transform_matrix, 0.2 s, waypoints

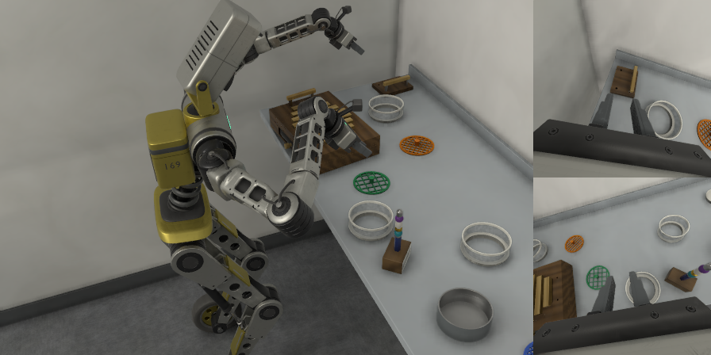R 442 -239 249, 66 6 -75, 9 -100 0, 26. L 657 433 199, 68 14 -72, 20 -98 0, 32. Base. Camera -9 -1476 1174, 12 79 -61, 97 -21 -8
right matrix: 0.742 0.092 0.664 0.442 0.069 -0.996 0.060 -0.239 0.666 0.002 -0.746 0.249; gripper: 0.026
left matrix: 0.705 0.199 0.681 0.657 0.143 -0.980 0.138 0.433 0.695 0.000 -0.719 0.199; gripper: 0.032
base: 0.000 0.000 0.000

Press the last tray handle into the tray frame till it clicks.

right matrix: 0.742 0.091 0.664 0.441 0.069 -0.996 0.060 -0.239 0.667 0.002 -0.745 0.249
left matrix: 0.704 0.199 0.682 0.657 0.143 -0.980 0.138 0.433 0.696 0.001 -0.718 0.200
base: 0.050 -0.001 -0.018
